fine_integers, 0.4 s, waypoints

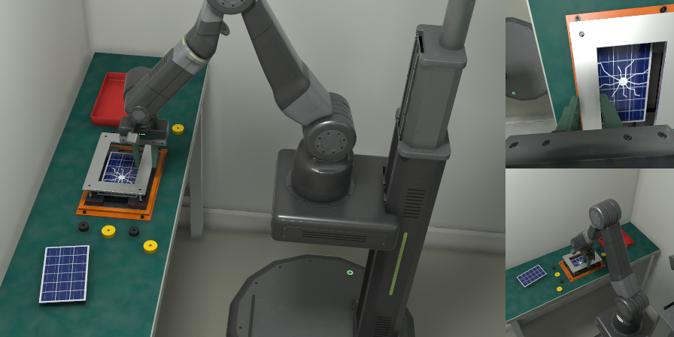R 489 -10 75, 0 0 -100, 100 0 0, 30. Base. Camera 167 1401 1376, 3 -74 -68, -100 -8 4
48943,-994,7496,-22216,-22210,-19,3043,0,0,0

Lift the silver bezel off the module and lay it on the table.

45573,14035,7875,-22202,-22202,-1,0,-1,0,0
